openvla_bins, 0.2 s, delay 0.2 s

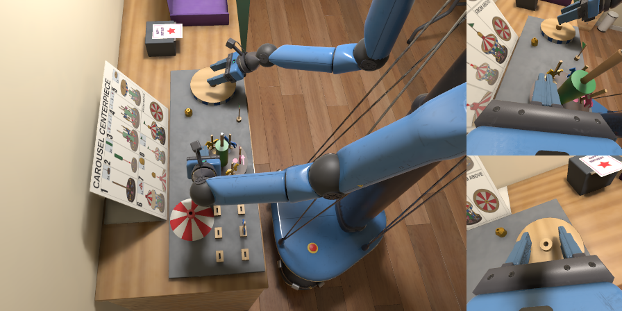R -72 -291 1292, -82 16 54, 14 -87 47, 56. L -92 -12 1114, -8 -47 88, 100 -6 7, 3. Base. Camera 1090, 3 -47 -88

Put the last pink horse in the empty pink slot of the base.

128 128 128 128 128 128 151 128 128 128 128 128 128 43 128 128 128
